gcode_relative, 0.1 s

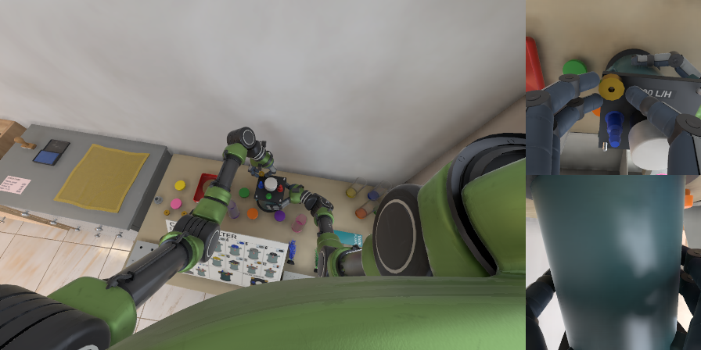R 443 -140 75, 33 92 -20, -94 34 0, 99, tips 0 -56 145, 12 61 146, -12 60 146. L 504 -117 168, 0 0 -100, -43 -90 0, 24, tips 0 21 145, 12 -22 147, -12 -17 145. Base. Head -14 63. Camera 91 -15 985, 44 -11 -89, -25 -97 0

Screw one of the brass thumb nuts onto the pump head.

T1 G91 G1 X0.0 Y0.0 Z0.0 A0.0 B0.0 C0.0 S84.2
T2 G91 G1 X-1.3 Y5.7 Z17.1 A0.0 B0.0 C0.7 S33.6
